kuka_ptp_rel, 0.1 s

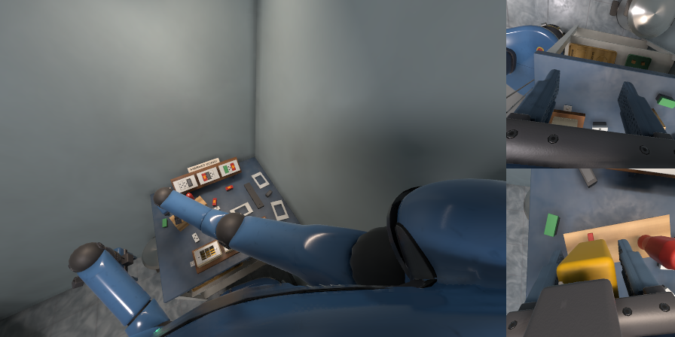R joints -45 45 39 -7 -64 19, 570 242 165, 32 16 -93, 47 -88 1, 66. L joints 35 -4 117 0 -112 -115, 341 400 175, 0 0 -100, 99 17 0, 72. Torso joints 831. Base. Camera 103 -21 932, 60 -18 -78, -28 -96 0

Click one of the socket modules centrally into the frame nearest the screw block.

; hold
